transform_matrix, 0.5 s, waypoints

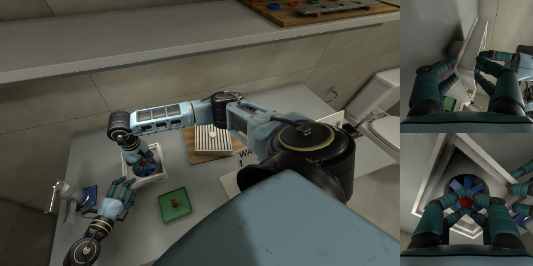R 472 -116 74, 0 0 -100, -15 99 0, 0, tips 19 -7 130, 19 5 130, -19 2 129, -19 -4 129. L 438 -33 68, 53 -77 -34, 20 -28 94, 27, tips 18 22 130, 19 -21 130, -19 -21 130, -19 21 131. Base. Head -46 52. Camera 106 -55 644, 43 -44 -79, -72 -70 0
right matrix: -0.988 -0.153 -0.003 0.472 -0.153 0.988 -0.003 -0.116 0.003 -0.003 -1.000 0.074; gripper: 0.000; thumb: 0.019 -0.007 0.130; index: 0.019 0.005 0.130; middle: -0.019 0.002 0.129; ring: -0.019 -0.004 0.129
left matrix: 0.822 0.199 0.533 0.438 0.569 -0.279 -0.774 -0.033 -0.006 0.940 -0.342 0.068; gripper: 0.027; thumb: 0.018 0.022 0.130; index: 0.019 -0.021 0.130; middle: -0.019 -0.021 0.130; ring: -0.019 0.021 0.131
base: 0.000 0.000 0.000
head: -0.801 0.902

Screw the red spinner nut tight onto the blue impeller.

right matrix: -0.774 -0.633 0.000 0.472 -0.633 0.774 -0.006 -0.116 0.004 -0.005 -1.000 0.074; gripper: 0.020; thumb: 0.019 -0.016 0.131; index: 0.019 0.019 0.132; middle: -0.019 0.019 0.131; ring: -0.019 -0.018 0.132
left matrix: 0.824 0.202 0.530 0.438 0.567 -0.284 -0.773 -0.033 -0.005 0.937 -0.349 0.068; gripper: 0.012; thumb: 0.018 -0.007 0.117; index: 0.018 0.024 0.098; middle: -0.019 0.024 0.098; ring: -0.020 -0.024 0.101
